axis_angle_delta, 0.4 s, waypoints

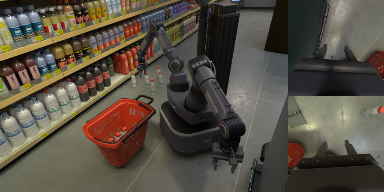R 265 -527 386, 0 0 -100, -78 -62 0, 58. L 208 682 481, -1 0 -100, 86 -50 -1, 58. Base. Camera 617 1138 1198, -17 -84 -52, -97 25 -8

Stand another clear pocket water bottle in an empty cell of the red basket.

right position: -7.7 -12.3 -4.6; rotation: -0.03 0.02 -1.00 14.7
left position: 0.0 0.0 0.0
base: 0.0 0.0 0.0
